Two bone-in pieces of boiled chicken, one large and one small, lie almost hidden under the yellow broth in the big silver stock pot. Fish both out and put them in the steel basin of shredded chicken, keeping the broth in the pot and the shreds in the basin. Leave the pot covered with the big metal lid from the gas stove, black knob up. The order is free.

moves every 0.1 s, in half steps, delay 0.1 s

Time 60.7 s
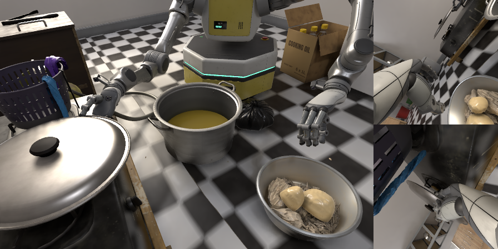C538 R423583394483441421487581443000t525578611i526590635m506591636r489591632e459611528 L585610377490585448581537546066t512490634i525408636m506408635r488408631e639525476

R553482592496472505500
R549486594495472503500
R547488595496472505500e465540581
R545490594497470504500e466532580
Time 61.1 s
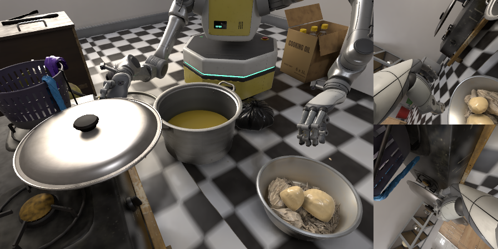C538 R433581413497442418496582442000t525577611i526590635m506591636r489591632e454623545 L585610377490585448581537546066t512490634i525408636m506408635r488408631e639525476

R540492594497468504500e465526581
R537496596496468502500e465522581
R532502596497468504500e472520582
R529504598497468504500e480520580
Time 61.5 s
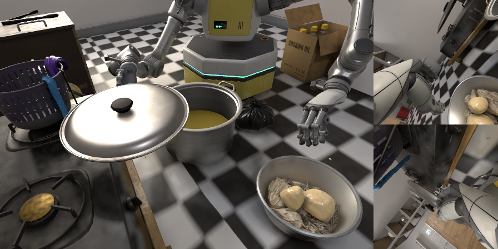C538 R442580433515444418506583445000t525577611i526590635m506591636r489591632e446629561 L585610377490585448581537546066t512490634i525408636m506408635r488408631e639525476

R524506598496470502500e488520577
R524510598496472502500e496522575
R523512597496472502500e502520574
R522516595496472502500e507518571
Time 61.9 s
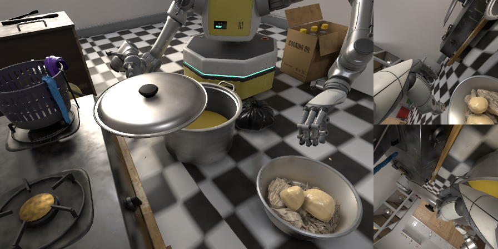C538 R448583453532446422516584449000t525577611i526590635m506591636r489591632e441632578 L585610377490585448581537546066t512490634i525408636m506408635r488408631e639525476

R520520591496472502500e509518566
R520522587497472499500e511516562
R518524583497472499500e514514559
R517528582498472501500e516512555
